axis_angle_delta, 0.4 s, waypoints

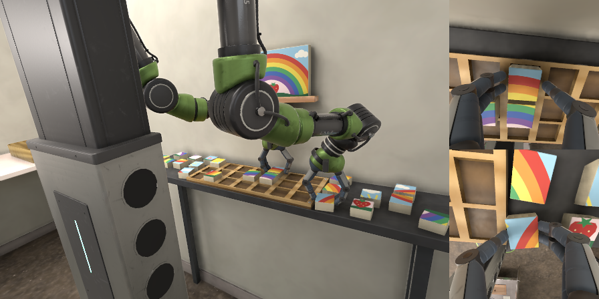R 359 -290 33, 5 2 -100, 17 -99 -1, 45, tips 0 -33 145, 12 29 147, -12 29 147. L 494 -76 38, 10 0 -100, 0 -100 0, 59, tips 0 38 145, 12 -37 146, -12 -37 146. Base. Camera -329 -454 408, 77 57 -29, 57 -82 -10

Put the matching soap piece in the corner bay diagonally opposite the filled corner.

right position: 0.2 1.0 4.3; rotation: -0.78 -0.59 0.18 0.1; gripper: 3.0; thumb: 0.0 1.3 -0.2; index: 0.0 -1.0 -0.2; middle: 0.0 -1.0 -0.2
left position: -0.2 1.7 4.1; gripper: 5.9; thumb: 0.0 0.0 0.0; index: 0.0 0.0 0.0; middle: 0.0 0.0 0.0
base: -0.1 0.1 0.0
